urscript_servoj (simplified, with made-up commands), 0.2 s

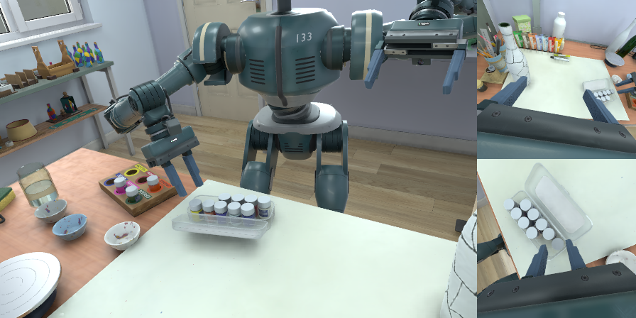R joints 57 45 -47 110 -103 90 -8, 473 -151 89, 19 37 -91, 88 -47 0, 36. L joints 4 99 25 134 -92 53 33, 433 265 300, 79 -30 -53, -38 -93 -3, 110. Torso joints 260. Base. Camera 1052 171 501, -83 -29 -48, -27 96 -11
right: servoj([1.0002, 0.7784, -0.8168, 1.9188, -1.7911, 1.5730, -0.1447])
right: rq_move(171)
left: servoj([0.0639, 1.7346, 0.4354, 2.3327, -1.6141, 0.9214, 0.5682])
left: rq_move(0)
set_torso([0.260])
set_base([0.000, 0.000, 0.0000])

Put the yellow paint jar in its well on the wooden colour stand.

right: servoj([0.9754, 0.7686, -0.8355, 1.9031, -1.8144, 1.5432, -0.1743])
left: servoj([0.0640, 1.7334, 0.4352, 2.3324, -1.6138, 0.9213, 0.5671])
set_base([0.000, 0.000, -0.0001])
